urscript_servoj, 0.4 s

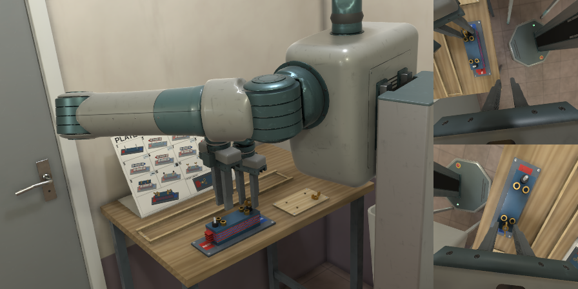R joints 70 32 -102 116 -116 78 -3, 468 -119 90, 0 -1 -100, 100 3 0, 40. L joints 88 26 -108 137 -106 79 12, 374 85 211, 0 0 -100, -98 19 0, 27. Torso joints 896. Base. Camera -473 940 864, 66 -66 -37, -73 -68 -9
servoj([1.2292, 0.5652, -1.7890, 2.0259, -2.0223, 1.3592, -0.0526]) # right
rq_move(176) # right
servoj([1.5307, 0.4579, -1.8829, 2.3959, -1.8467, 1.3760, 0.2079]) # left
rq_move(202) # left
set_torso([0.896])
set_base([0.000, 0.000, 0.0000])

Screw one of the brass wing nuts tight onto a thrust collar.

servoj([1.2363, 0.5977, -1.8006, 2.0545, -2.0265, 1.3506, -0.1067]) # right
servoj([1.5310, 0.4569, -1.8827, 2.3974, -1.8470, 1.3768, 0.2101]) # left
